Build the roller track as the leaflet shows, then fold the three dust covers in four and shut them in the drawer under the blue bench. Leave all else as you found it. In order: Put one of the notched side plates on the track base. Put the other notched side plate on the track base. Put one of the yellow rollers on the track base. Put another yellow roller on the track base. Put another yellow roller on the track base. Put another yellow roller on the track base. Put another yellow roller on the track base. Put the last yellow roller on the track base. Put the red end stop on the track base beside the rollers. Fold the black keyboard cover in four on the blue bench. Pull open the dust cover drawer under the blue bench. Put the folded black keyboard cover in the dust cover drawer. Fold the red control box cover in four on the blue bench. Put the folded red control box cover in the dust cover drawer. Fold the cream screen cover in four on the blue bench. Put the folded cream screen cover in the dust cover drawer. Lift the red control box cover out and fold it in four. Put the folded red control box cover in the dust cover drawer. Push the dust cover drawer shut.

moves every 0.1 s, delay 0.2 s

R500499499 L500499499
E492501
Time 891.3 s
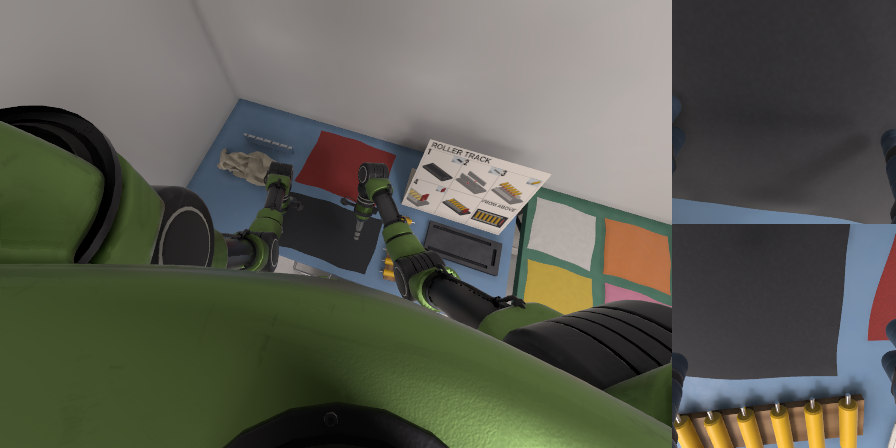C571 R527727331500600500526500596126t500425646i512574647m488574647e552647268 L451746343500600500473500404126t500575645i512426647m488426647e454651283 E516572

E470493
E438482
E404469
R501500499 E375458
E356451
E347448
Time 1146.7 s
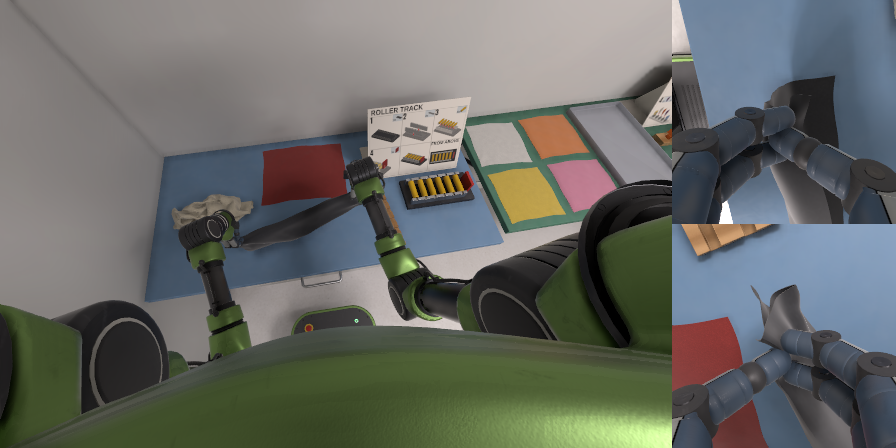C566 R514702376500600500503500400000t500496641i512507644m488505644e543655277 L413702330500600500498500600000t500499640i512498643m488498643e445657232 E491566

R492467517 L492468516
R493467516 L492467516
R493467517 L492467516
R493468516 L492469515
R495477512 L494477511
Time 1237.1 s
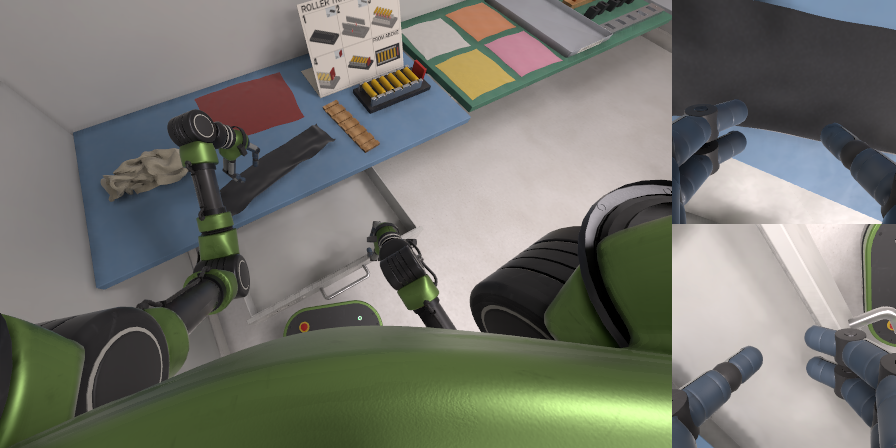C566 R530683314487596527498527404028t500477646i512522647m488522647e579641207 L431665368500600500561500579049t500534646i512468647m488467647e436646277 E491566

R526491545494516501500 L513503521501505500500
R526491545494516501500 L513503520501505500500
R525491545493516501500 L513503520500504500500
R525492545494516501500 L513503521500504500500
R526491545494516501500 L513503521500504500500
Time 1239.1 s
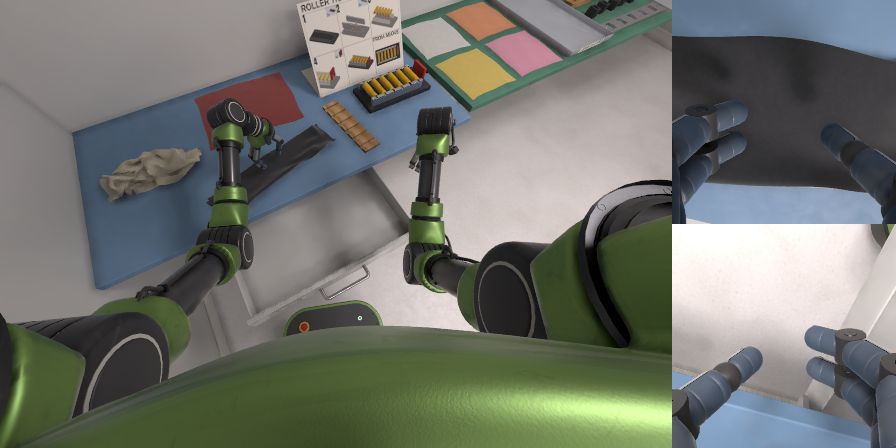C566 R571671387499600500441500419028t500477646i512522647m488522647e555648293 L443676395500600500573500569049t500534646i512468647m488467647e438636298 E491566

hold
L500504499
L500509499
L500512499
L500512499
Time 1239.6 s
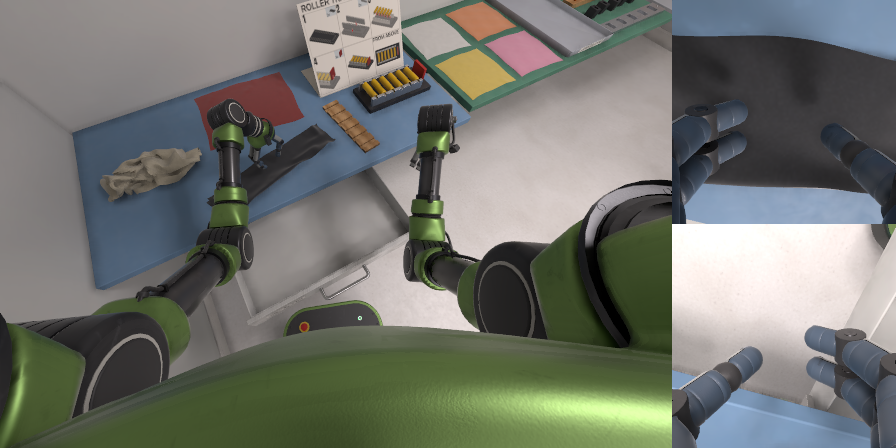C566 R571671388500600500440500420028t500477646i512522647m488522647e555648294 L443677395500600500573500569049t500534646i512468647m488467647e438636298 E491566

L500510499
L500508499
L500506499
L500505499
hold
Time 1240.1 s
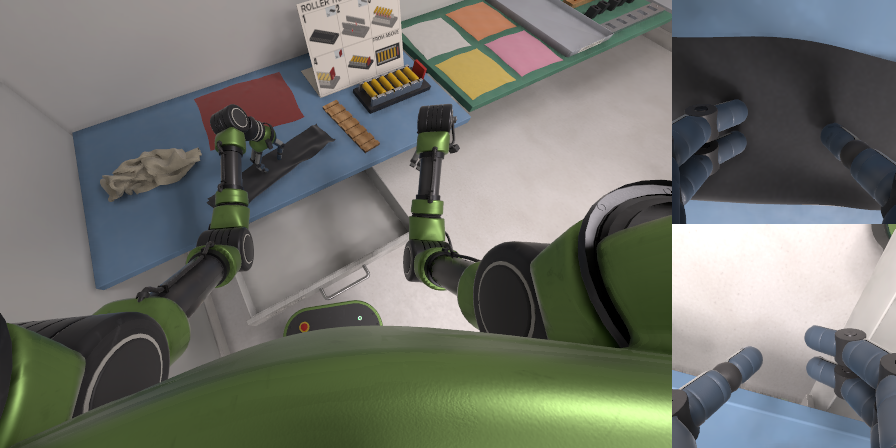C566 R571671388500600500440500420028t500477646i512522647m488522647e555648293 L443681395500600500573500569049t500534646i512468647m488467647e438637297 E491566

Li500499500
hold
Lt500501499i500499499
Lm500499499
hold
Lt500501500i500499500
Lt500497500i500502500m500503500
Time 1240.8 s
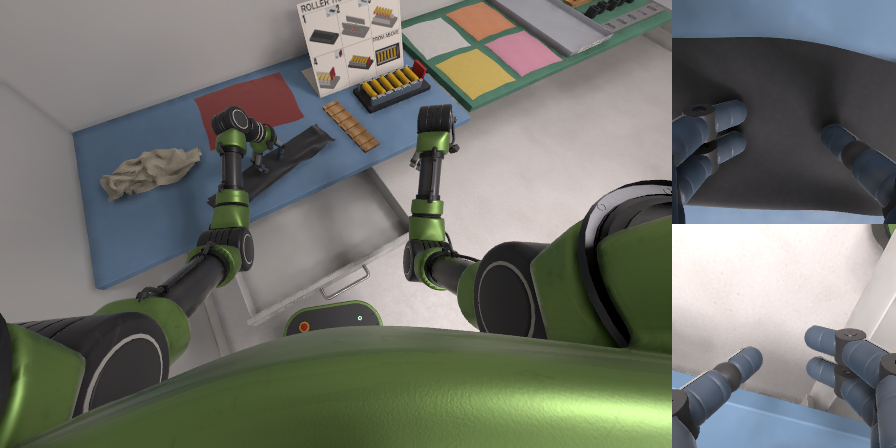C566 R571671388500600500440500420028t500477646i512522647m488522647e555648294 L443682395500600500573500569050t500534645i512467646m488467646e438637297 E491566

Lt500490498i500507499m500507499
Lt500479494i500516497m500516497
Lt500473491i500522495m500522495
Lt500482494i500517496m500517496
Lt500514506i500491503m500491503
Lt500521508
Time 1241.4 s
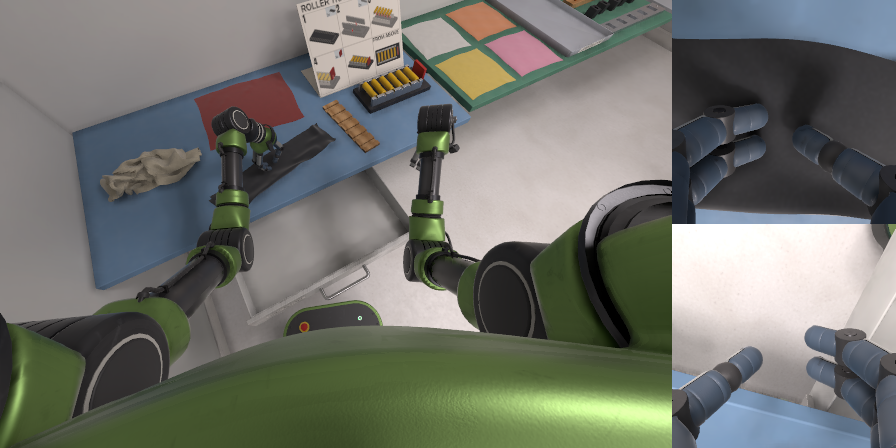C566 R571671388500600500440500420028t500477646i512522647m488522647e555648294 L443683395500600500573500569008t500510638i512485642m488485643e438637297 E491566

Lm500487504
L499500499i500492502m500493502
Lt500506501m500494501
L500500499t500505501i500495501
Lm500495501
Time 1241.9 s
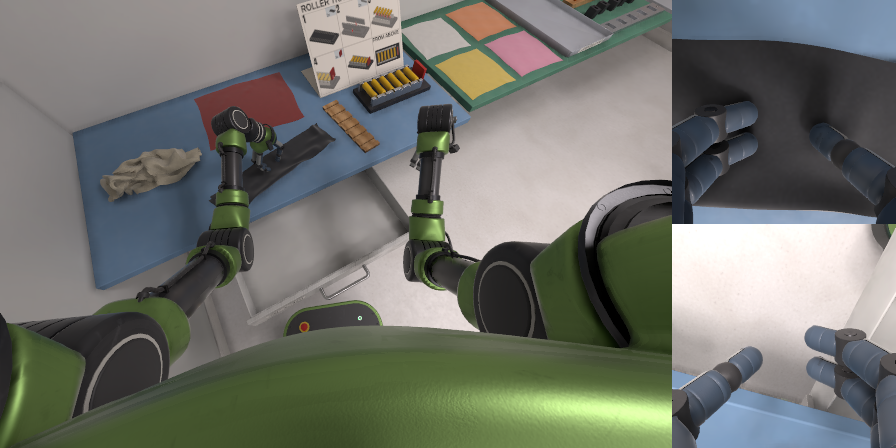C566 R571671388500600500440500420028t500477646i512522647m488522647e555648294 L443682395500600500573500569035t500526645i512474646m488475646e438637297 E491566

Lt500504501i500496501m500496501
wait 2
Lt500499500
Lm500499501
L499502498t500498500
L499503498
L499504498
L499504498i500499501m500499500
Li500500501m500499500
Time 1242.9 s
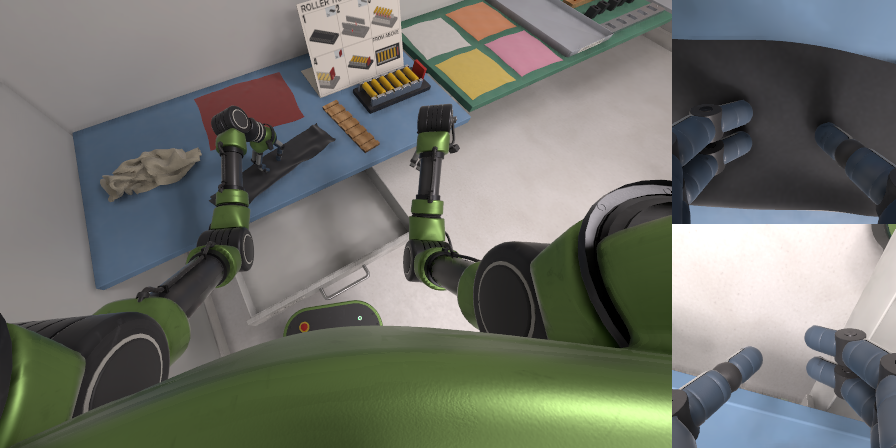C566 R571671388500600500440500420028t500477646i512522647m488522647e555648294 L443682395500600500573500569041t500529646i512471647m488471647e438637297 E491566

Lt500499499m500499500
Lm500501500
hold
hold
hold
Li500499500
hold
hold
hold
hold
Li500500501
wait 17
Lm500500501
hold
hold
hold
hold
hold
hold
hold
hold
hold
hold
hold
hold
hold
hold
hold
Lm500500499
hold
hold
hold
hold
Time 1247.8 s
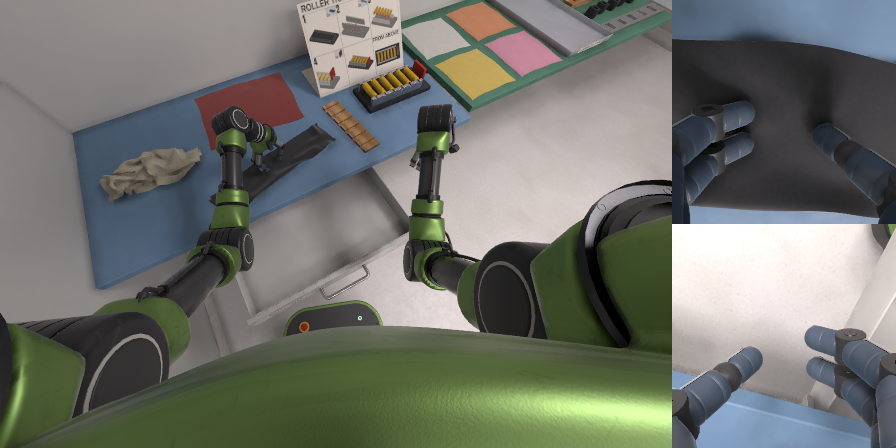C567 R572672381500600500440500420028t500477646i512522647m488522647e556649287 L443683388499600500572501569039t500528645i512472647m488473646e439638290 E491566

hold
hold
hold
hold
hold
hold
hold
hold
hold
hold
hold
hold
hold
hold
hold
hold
hold
Lm500500501
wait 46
Li500499500
hold
hold
hold
hold
hold
hold
Li500500501
hold
hold
hold
hold
hold
hold
hold
hold
hold
hold
hold
hold
hold
hold
hold
hold
hold
Lm500500501
hold
hold
hold
hold
hold
hold
hold
hold
hold
hold
hold
hold
hold
hold
hold
Lm500499500
hold
hold
hold
hold
hold
hold
hold
hold
hold
hold
hold
hold
hold
hold
Lm500500501
hold
hold
hold
Lm500500499
hold
hold
hold
hold
Lm500500501
hold
hold
hold
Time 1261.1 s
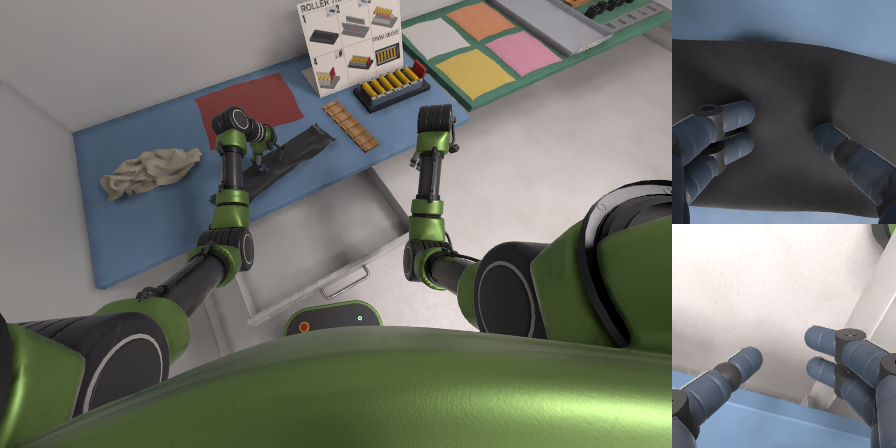C567 R572672381500600500440500420028t500477646i512522647m488522647e556649287 L443683388499600500572501569039t500528645i512472647m488473647e439638290 E491566

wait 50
Lm500499501
hold
hold
hold
hold
hold
hold
hold
hold
hold
hold
hold
hold
hold
hold
hold
hold
hold
hold
hold
Lm500501500
hold
Li500501501
hold
hold
hold
Lm500499500
hold
hold
hold
hold
hold
Li500499500
hold
hold
hold
hold
hold
hold
Li500500501
Lm500500501
hold
hold
hold
hold
hold
hold
hold
hold
hold
hold
hold
hold
hold
hold
hold
hold
hold
hold
hold
hold
hold
hold
Lm500500499
hold
L500504498
hold
Lm500500501
hold
hold
hold
hold
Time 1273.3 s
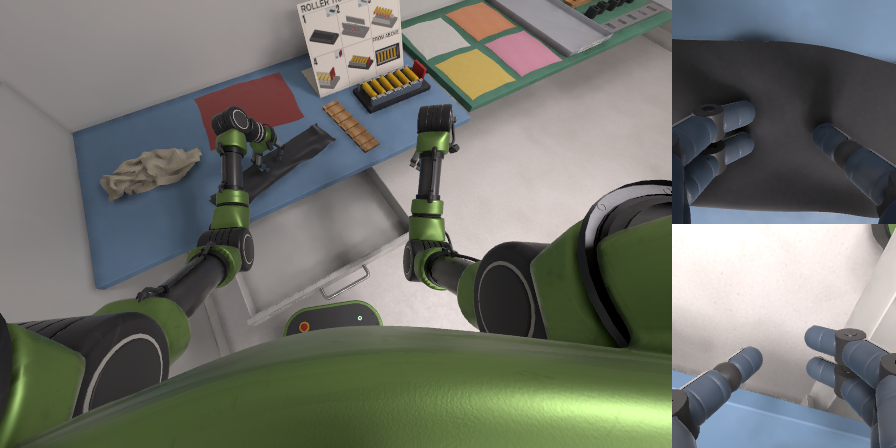C567 R572672381500600500440500420028t500477646i512522647m488522647e556649287 L443683388499600500572501569038t500528645i512473646m488473646e439638290 E491566

hold
hold
hold
hold
hold
hold
hold
hold
hold
Lm500499500
hold
hold
Lm500499501
hold
hold
hold
hold
hold
hold
hold
Li500499500
hold
hold
hold
hold
hold
hold
hold
hold
Li500500501
hold
hold
hold
hold
hold
hold
hold
hold
hold
hold
hold
hold
hold
hold
hold
hold
hold
Li500499501
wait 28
Lm500499500
hold
hold
hold
hold
hold
hold
hold
hold
hold
Li500501500
Li500501500
Li500500501
Li500500501m500499501
hold
hold
hold
hold
hold
hold
hold
hold
L500501498
L500497498i500499500
L500492499
L500487499
L500481499
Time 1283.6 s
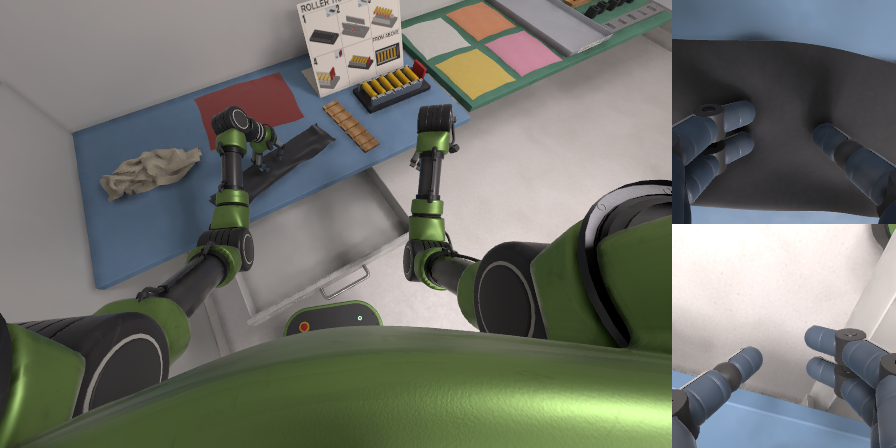C567 R572672381500600500440500420028t500477646i512522647m488522647e556649287 L443683388499600500572501569038t500528645i512473647m488473647e439638290 E491566

L500478499i500501500m500501500
L499476499
L499474499
L499472499
L500473499
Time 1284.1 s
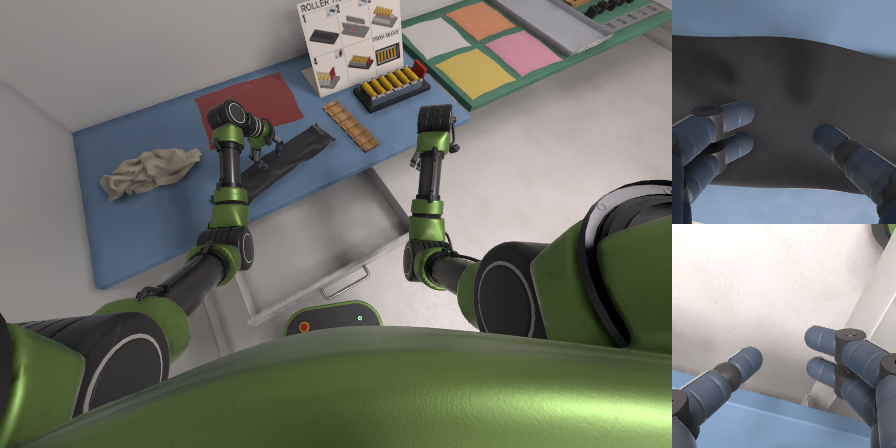C566 R571671388500600500440500420028t500477646i512522647m488522647e555648294 L443676395500600500573500569039t500528645i512472647m488472647e438636298 E491566

L500480499
L500488499
hold
hold
hold
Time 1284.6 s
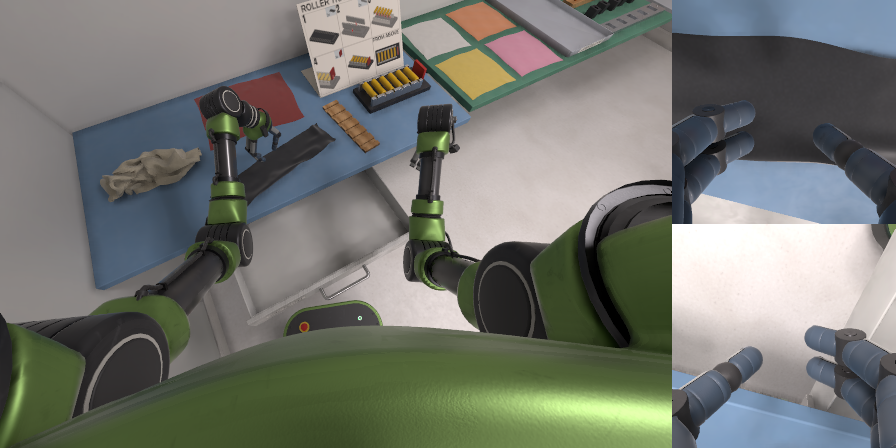C566 R571671388500600500440500420028t500477646i512522647m488522647e555648293 L443667395500600500573500569038t500528645i512473647m488473647e438635299 E491566

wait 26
L500500499i500501500m500502500
L500505499t500492501i500509500m500511500
L500511499t500498500i500502500m500503499
L500516499t500489497i500509498m500509497
L500518499t500504500i500496500m500495500
L500519499t500510501i500491501m500489501
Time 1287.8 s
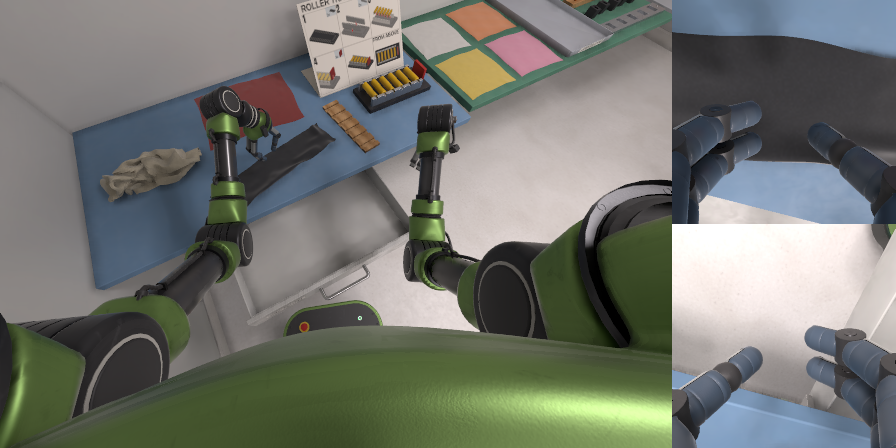C566 R571671388500600500440500420028t500477646i512522647m488522647e555648293 L443668395500600500573500569029t500524646i512477647m488479647e438635299 E491566

L500519499t500507502i500494501m500493501
L500519499t500506500i500494500m500494500
L500517499t500502500i500498500
L500516498m500498500
L500514499i500499500
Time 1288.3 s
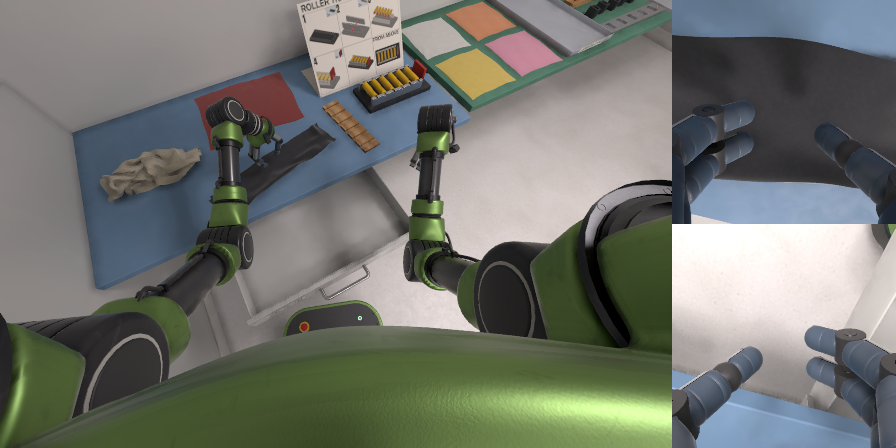C566 R571671388500600500440500420028t500477646i512522647m488522647e555648293 L443675395500600500573500569040t500530646i512472647m488472647e438636298 E491566

L500511499
L500509499
L499506499
L499505499
hold
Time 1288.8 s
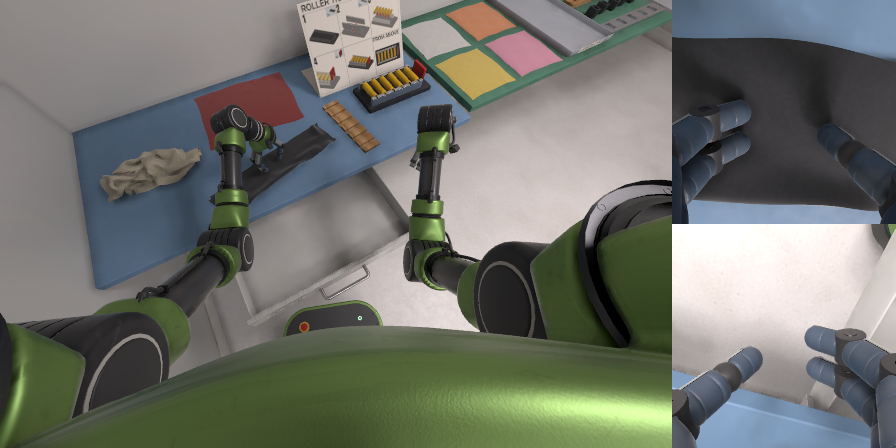C566 R571671388500600500440500420028t500477646i512522647m488522647e555648293 L443681395500600500573500569044t500531646i512470647m488470647e438637297 E491566

hold
hold
hold
Lt500497499i500502499m500502499
Lt500491498i500506499m500506499
Lt500487497i500510498m500510498
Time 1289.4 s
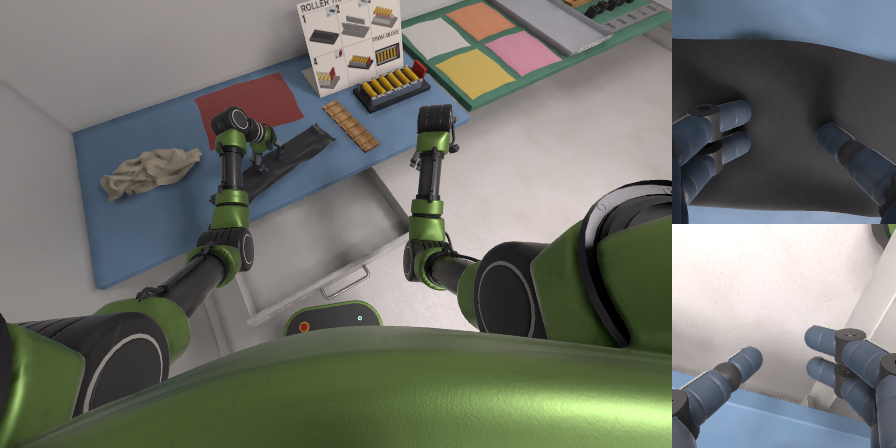C566 R571671388500600500440500420028t500477646i512522647m488522647e555648294 L443682395500600500573500569044t500531646i512470647m488470647e438637297 E491566

Lt500488497i500510498m500510498
Lt500489497i500510498m500510498
Lt500495500i500506500m500505500
Lt500499501i500503501
Lt500502502i500500501
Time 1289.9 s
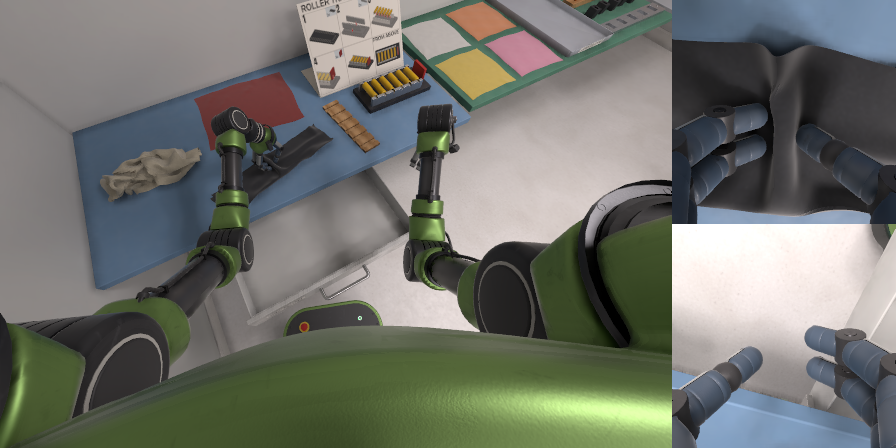C566 R571671388500600500440500420028t500477646i512522647m488522647e555648294 L443683395500600500573500569016t500515642i512482644m488482644e438637297 E491566

Lt500502501m500500501
Lt500504501i500497501m500498501
Lt500504502i500497502m500497502
L500500499t500504502
Lt500499500i500500501m500500501
Lt500491497i500506498m500506498
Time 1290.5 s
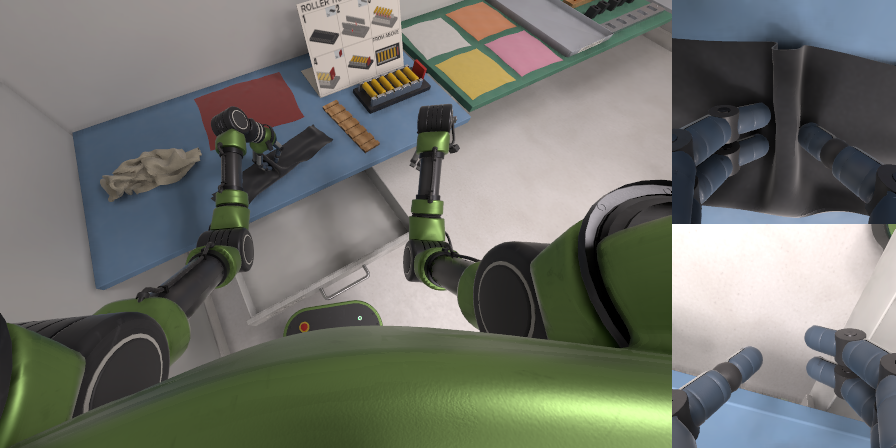C566 R571671388500600500440500420028t500477646i512522647m488522647e555648294 L443682395500600500573500569019t500519644i512482645m488483645e438637297 E491566

Lt500485494i500510496m500511496
Lt500489496i500509497m500509497
Lt500497500i500503500m500504500
Lt500502502i500500501m500500501
Lt500504502i500499501
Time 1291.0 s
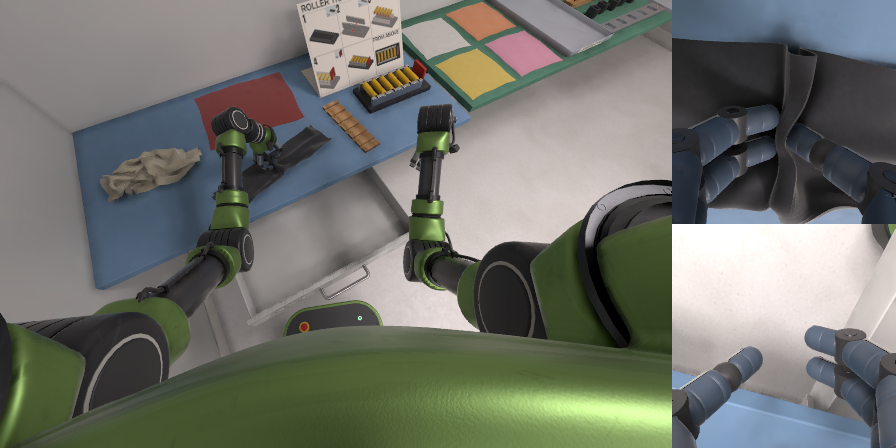C566 R571671388500600500440500420028t500477646i512522647m488522647e555648294 L443683395500600500573500569002t500508641i512489643m488489644e438637297 E491566

Lt500503502i500499501m500499501
Lt500503502i500498501m500498501
Lt500503501
Lt500502501i500498501m500498501
Lt500502501
Lt500502501i500498501m500498501
hold
Lt500496499i500502500m500502500
L500501499t500489495i500508497m500508497
Lt500482491i500514494m500514494
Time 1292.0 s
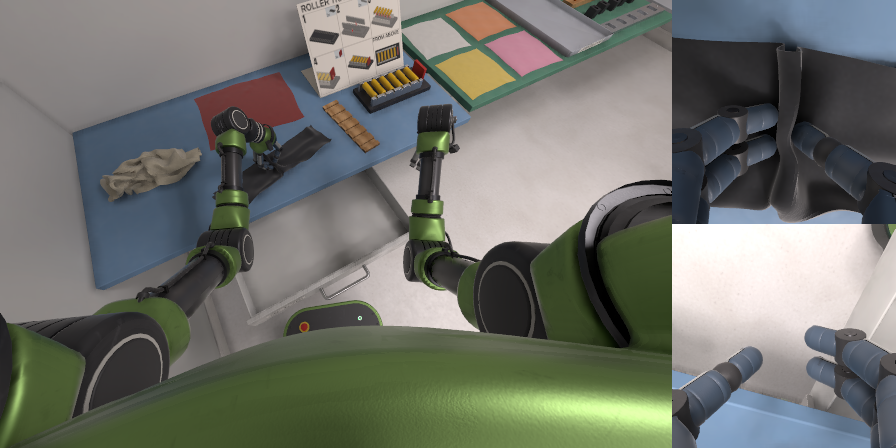C566 R571671388500600500440500420028t500477646i512522647m488522647e555648294 L443682395500600500573500569009t500513644i512488645m488488645e438637297 E491566

Lt500486493i500512495m500512495
L500500499t500483490i500515493m500515493
Lt500482490i500516493m500516493
Lt500479488i500517492m500518492
L500501499i500518491m500518491
Lt500479487
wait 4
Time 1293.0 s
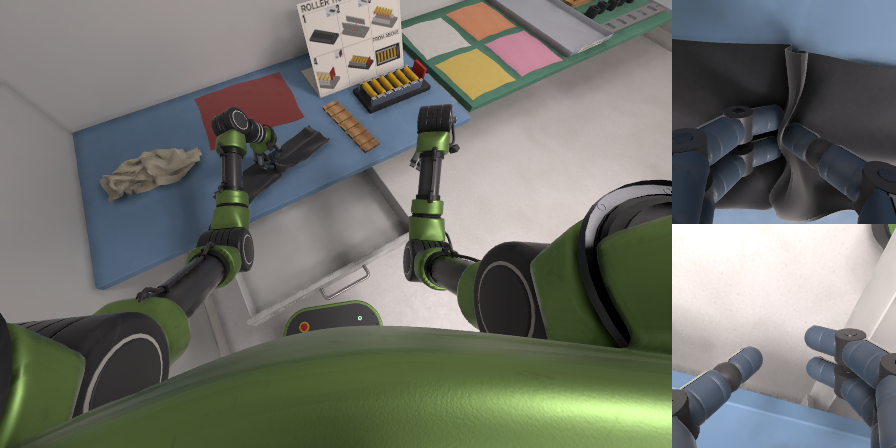C566 R571671388500600500440500420028t500477646i512522647m488522647e555648294 L443683395500600500573500569000t500507642i512492644m488492644e438637297 E491566

hold
L500497499
L500493499
L500488499
L500484499
L500479499
L500475499
L500471499i500517492
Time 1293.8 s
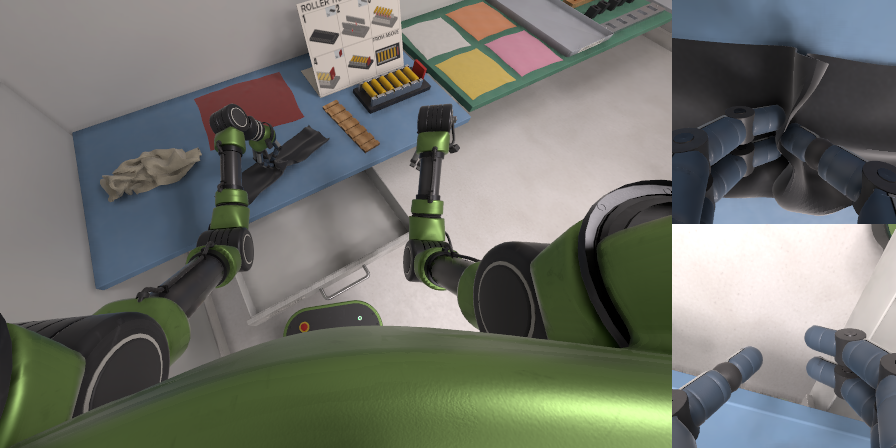C566 R571671388500600500440500420028t500477646i512522647m488522647e555648293 L443679394500600500573500569000t500506641i512492644m488493644e438637297 E491566

L499468499
L499466499
L499465499
L500465499
L500465498
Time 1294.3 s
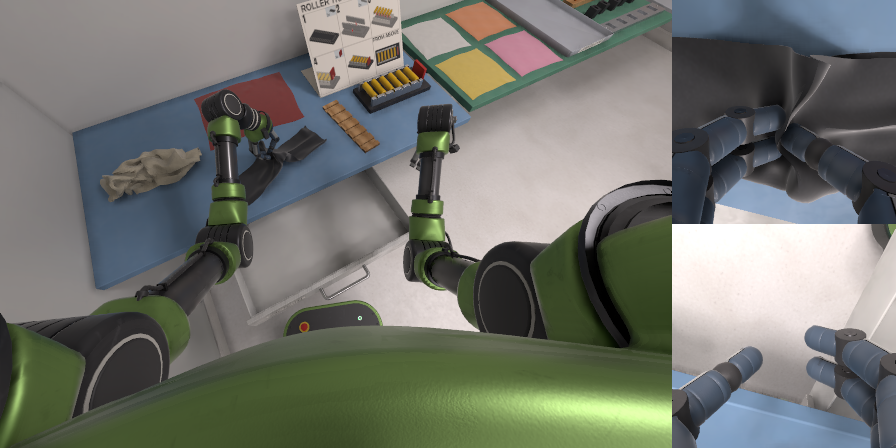C566 R571671388500600500440500420028t500477646i512522647m488522647e555648293 L443668394500600500573500569000t500506641i512493644m488493644e438635299 E491566

L501465498
L502464497
L503464495
L504464493
L505464492
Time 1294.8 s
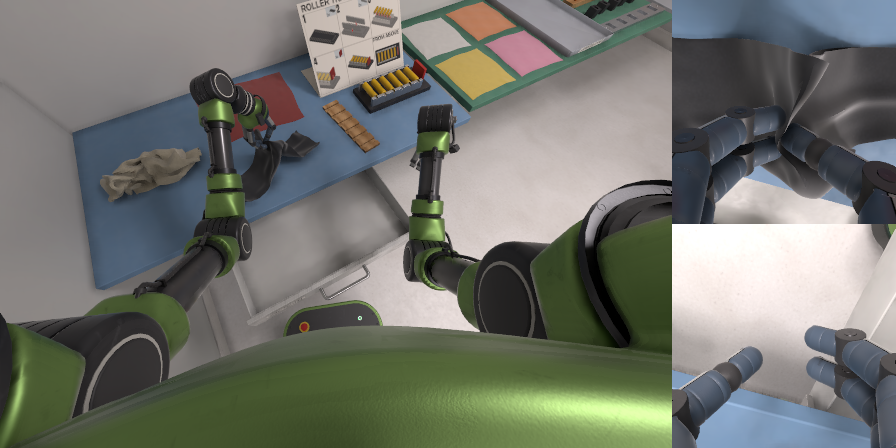C566 R571671388500600500440500420028t500477646i512522647m488522647e555648293 L443655394500600500573500569000t500506641i512493644m488493644e438633302 E491566

L506463492
L506463492
L506464491
L507466490
L509468488
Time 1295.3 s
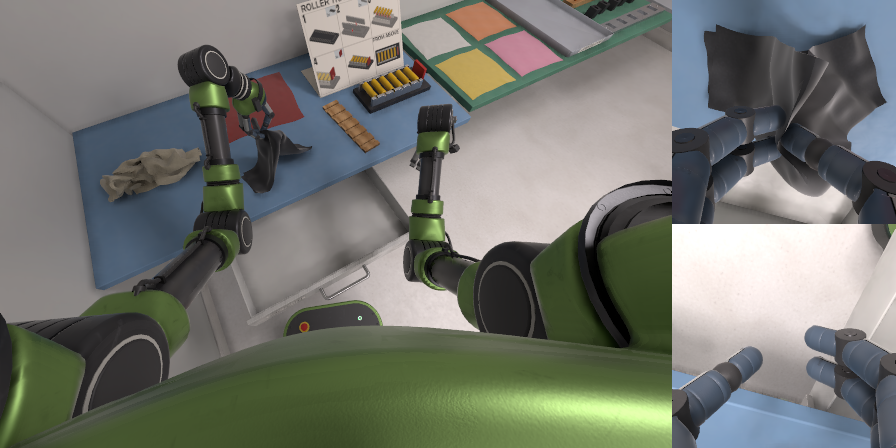C566 R571671388500600500440500420028t500477646i512522647m488522647e555648293 L445641392500600500573500569000t500506641i512493644m488493644e438630305 E491566

L510471486
L512474485
L513475484
L513476484
L513476483
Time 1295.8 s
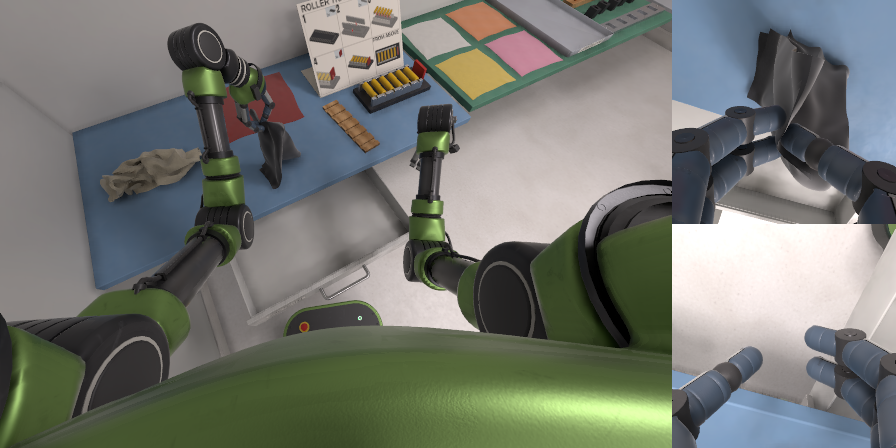C566 R571671388500600500440500420028t500477646i512522647m488522647e555648293 L449629387500600500573500569000t500506641i512493644m488493644e440628307 E491566

L512477484
L509483488
hold
hold
L500498498
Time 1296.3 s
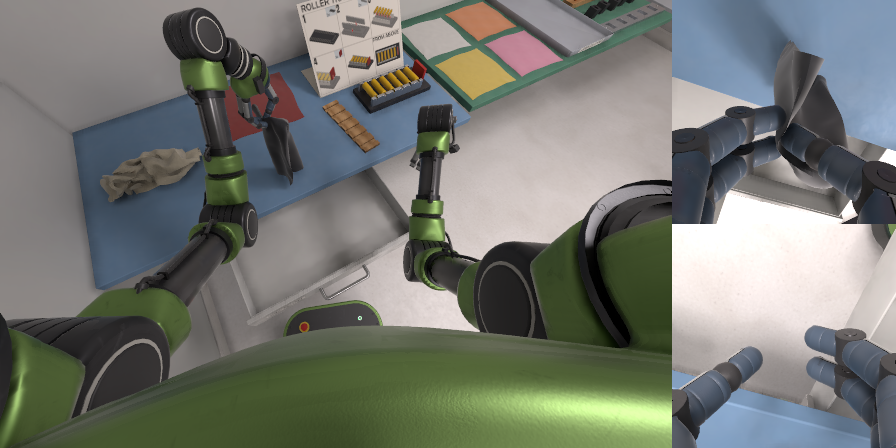C566 R571671388500600500440500420028t500477646i512522647m488522647e555648293 L454621382500600500573500569000t500506641i512493644m488493644e442627309 E491566

hold
hold
hold
hold
hold
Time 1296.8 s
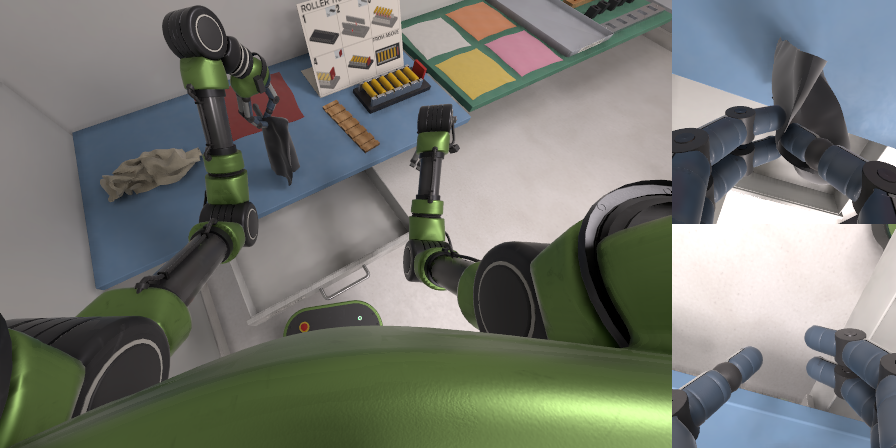C566 R571671388500600500440500420028t500477646i512522647m488522647e555648293 L454621381500600500573500569000t500506641i512493644m488493644e442627309 E491566

hold
hold
hold
hold
hold
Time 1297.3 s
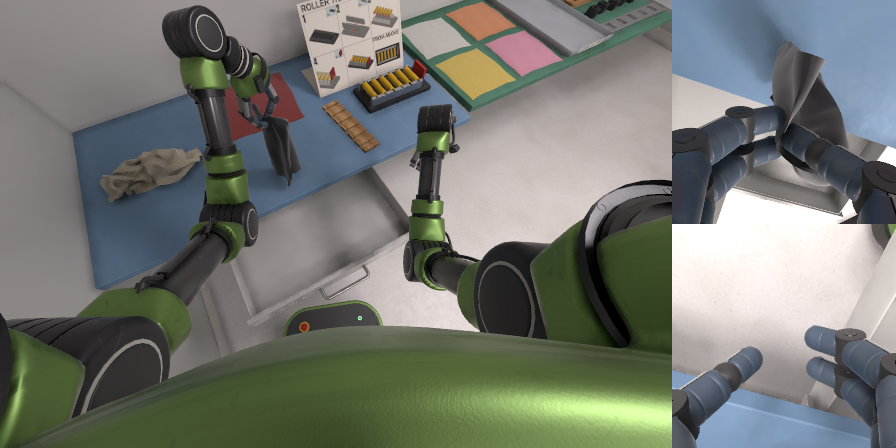C566 R571671388500600500440500420028t500477646i512522647m488522647e555648293 L454621381500600500573500569000t500506641i512493644m488493644e442627309 E491566

hold
hold
R501499499 L501499497
R507499499500502500500 L508499492501501499500
R515499500500503500500 L518499485501502499500
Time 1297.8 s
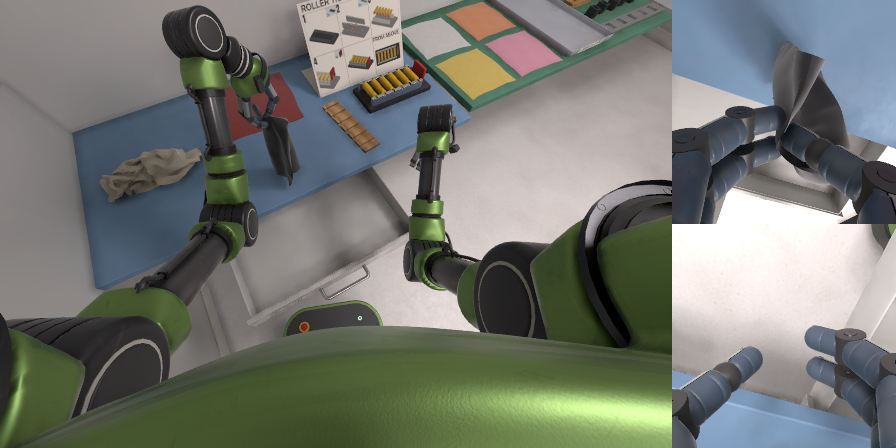C566 R571671388500600500440500420028t500477646i512522647m488522647e555648293 L454621381500600500573500569000t500506641i512493644m488493644e442627309 E491566

R521499500500504500500 L525500480502502499500
R525499500500505500500 L529500478502503499500
R526499500500505500500 L530501477
R526499501500505500500 L530501478501503498500
R525499501500505500500 L530501478501503498500
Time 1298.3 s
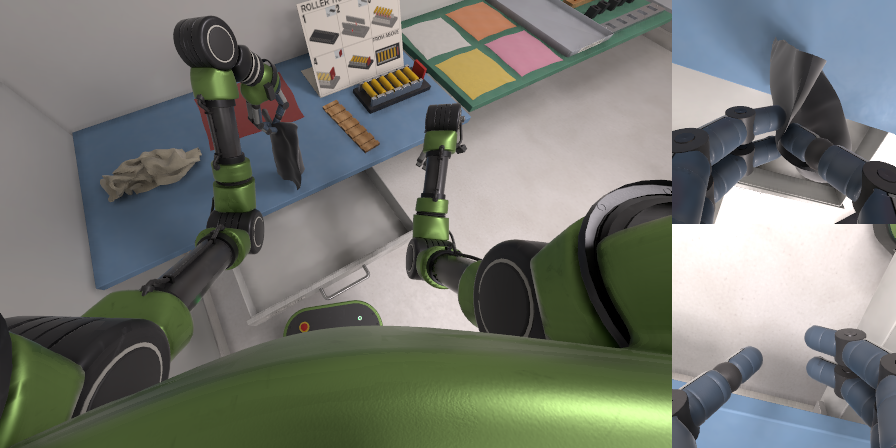C566 R578671388500600500437500423028t500477646i512522647m488522647e557647294 L461621376501600502574498567000t500506641i512493644m488493644e445629306 E491566

R525499501500505500500 L530500477502503498500
R525499500500506500500 L530500477502503498500
R525499500501506499500 L530500477502503498500
R525498500501506499500 L530500477
R525499501501505499500 L530501477502503498500
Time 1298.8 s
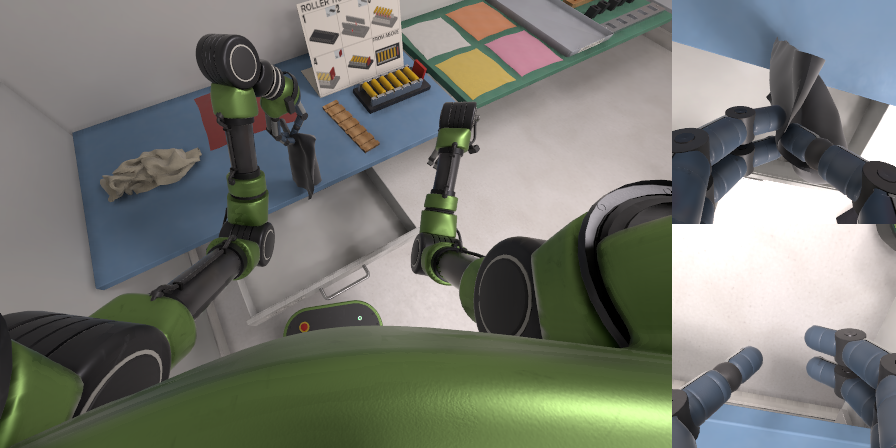C566 R588671388499600499431499427028t500477646i512522647m488522647e560646296 L473621367503600504577495564000t500506641i512493644m488493644e450634301 E491566

R525499501500505500500 L529501477
R525499500500505500500 L529501478502503498500
R525499500500505500500 L529501478502503498500
R525499500500505500500 L530501479
R525498501500505500500 L530502482501503499500
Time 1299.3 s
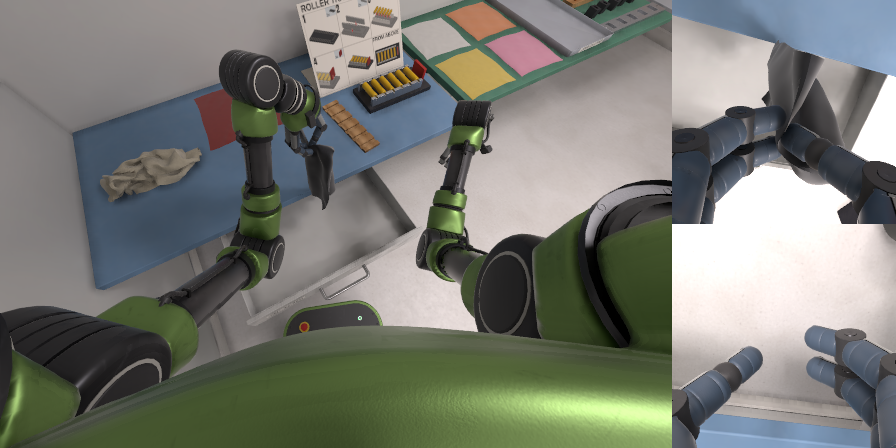C566 R598671389500600500426500432028t500477646i512522647m488522647e563645298 L485622359505600506579492561000t500506641i512493644m488493644e456637296 E491566

R525499500500505499500 L531504486501503499500
R525499500500505499500 L532506490500503499500
R525498500500506499500 L532507493500503499500
R523498500500506500500 L532508495500503499500
R521499500500505500500 L532508496
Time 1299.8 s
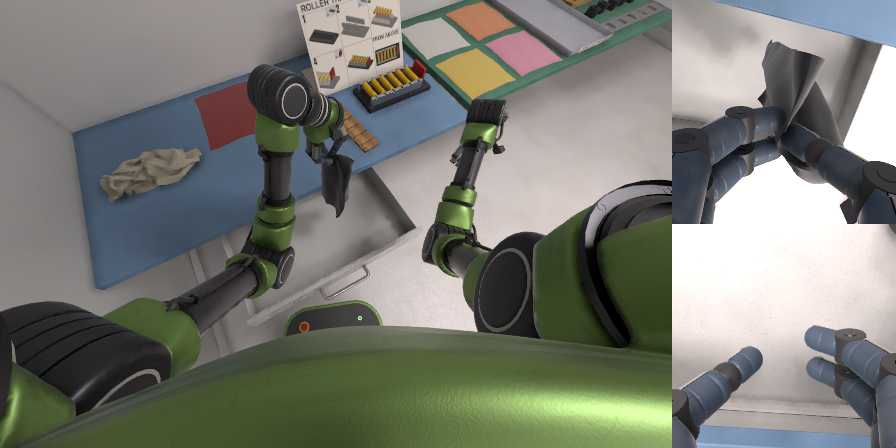C566 R608671390500600500422500438028t500477646i512522647m488522647e567643301 L497623354507599507581490558000t500506641i512493644m488493644e461639291 E491566

R516499500 L532508496500503500500
R511499500 L532508496501503500500
L532508496501503500500
R503499499 L532508496501503499500
L532508496500503499500
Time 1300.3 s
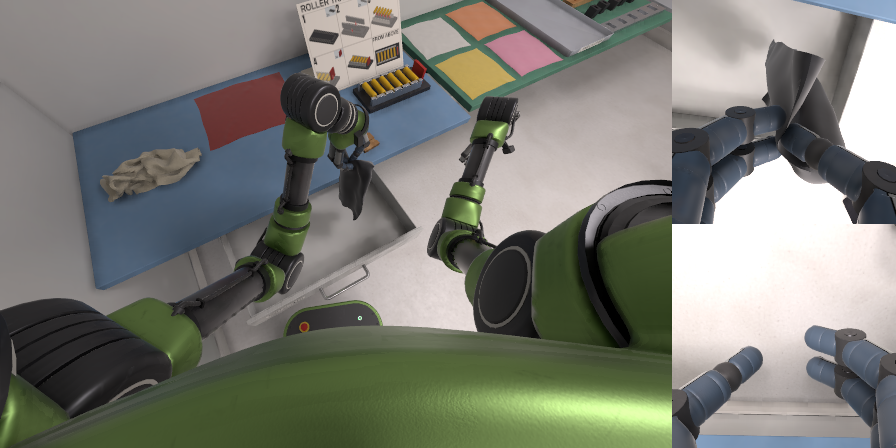C567 R615672384500600500419499441028t500477646i512522647m488522647e571643297 L510628346507599507583490555000t500506641i512493644m488493644e466640282 E491566

L532508496500503499500
L532508496500503500500
L532508496
R499498499501501500500 L532508496500503500500
L532508495
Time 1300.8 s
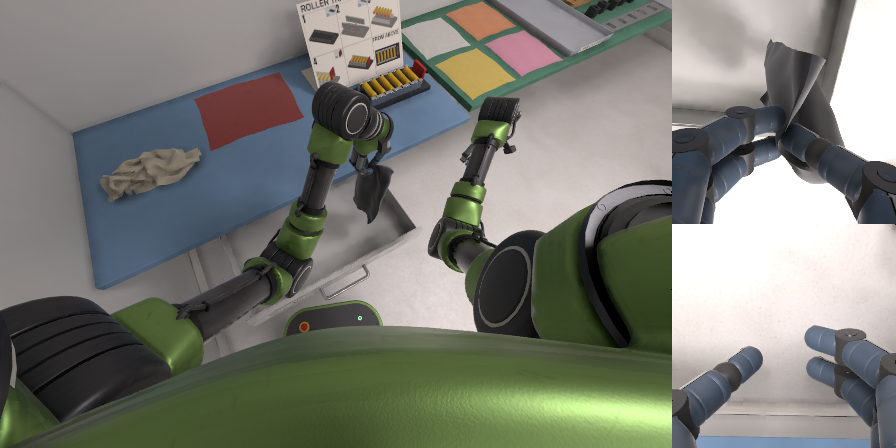C567 R615672384500600500419500441028t500477646i512522647m488522647e571642297 L523632345508599507585490552000t500506641i512493644m488493644e471640280 E491566

L531508496500503499500
R499499499500500500500 L531508496500503499500
L528508497500503500500
L525509497
L521510497499502501500
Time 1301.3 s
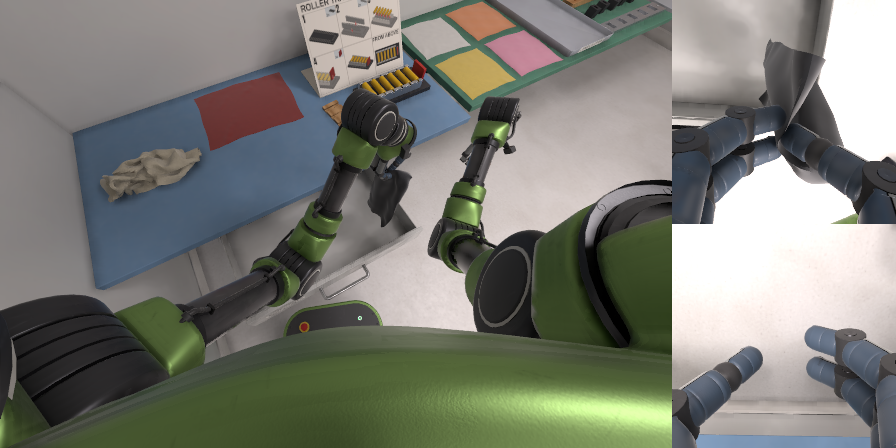C567 R615672384500600500418500442028t500477646i512522647m488522647e571643297 L536635344508600506587490549000t500506641i512493644m488493644e476638279 E491566

L518511497499501502500
L515511498498501502500
L514511499498501502500
L514511499498501502500
L513511499499501502500
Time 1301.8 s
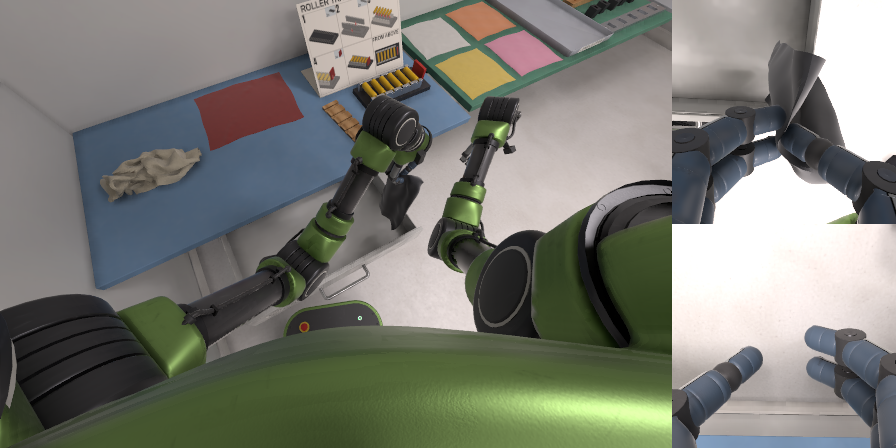C567 R615672384500600500419500442028t500477646i512522647m488522647e571642297 L544639343506600504588493547000t500506641i512493644m488493644e480637279 E491566

L513512499499501503500
L513512499499502503500
L513511499498502503500
L513511499
hold
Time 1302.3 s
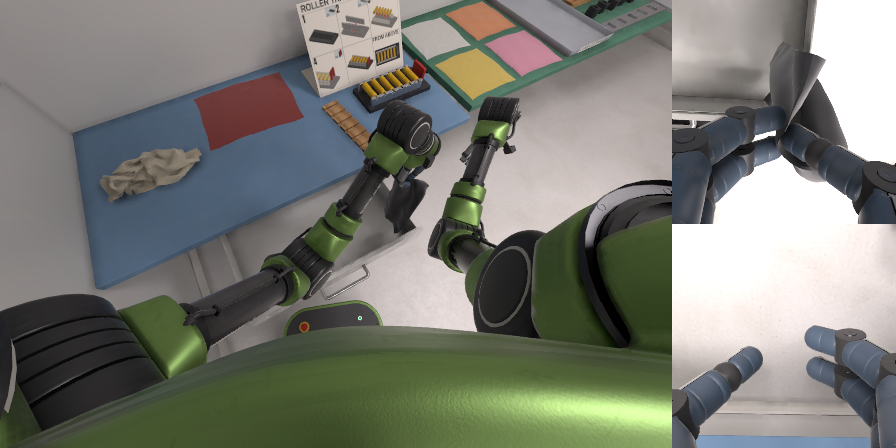C567 R615672384500600500419500442028t500477646i512522647m488522647e571642297 L549644343502600502589498545000t500506641i512493644m488493644e483635279 E491566

L505504499
L501501499500500500500
hold
hold
hold
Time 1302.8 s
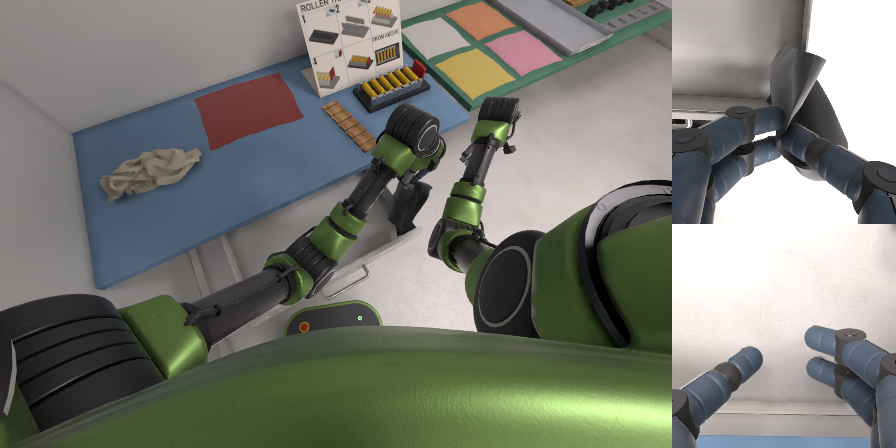C567 R615672384500600500419500442028t500477646i512522647m488522647e571642297 L552647343500600500589499545000t500506641i512493644m488493644e485634280 E491566

hold
hold
R498498498
hold
hold
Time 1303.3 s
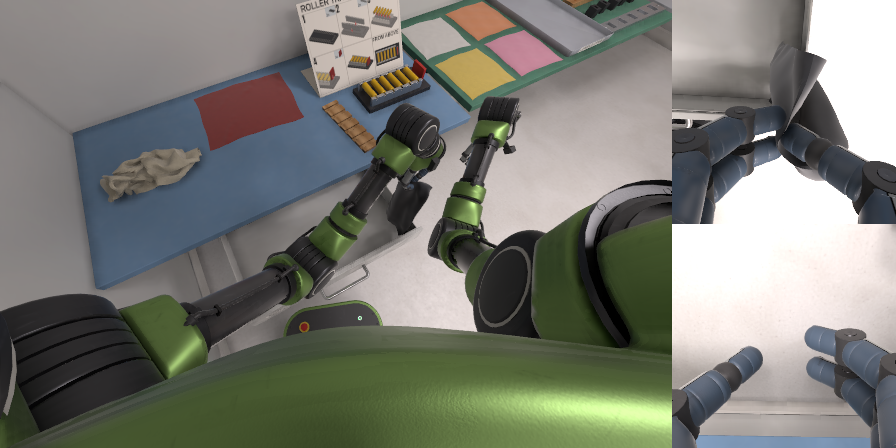C567 R615672384500600500419500442028t500477646i512522647m488522647e571642297 L552647343500600500589500545000t500506641i512493644m488493644e485634280 E491566

hold
hold
hold
hold
hold
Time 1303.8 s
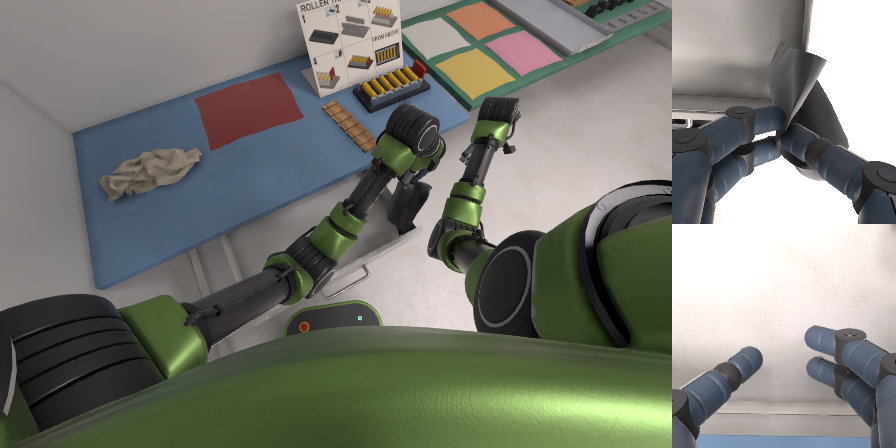C567 R615672384500600500419500442028t500477646i512522647m488522647e571643297 L552647343500600500589500545000t500506641i512493644m488493644e485634280 E491566

hold
L498503498
L496508497
L494511496
L493512495
L490512494500500500500
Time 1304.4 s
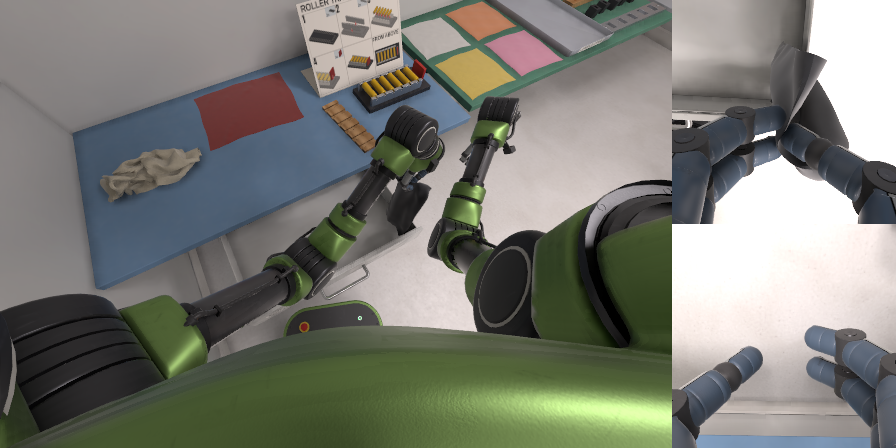C567 R615672384500600500419500442028t500477646i512522647m488522647e570643297 L552648343500600500589500545000t500506641i512493644m488493644e485634279 E491566

L488512493
L485512491
L483510490500499500500
L481510489
L480510489
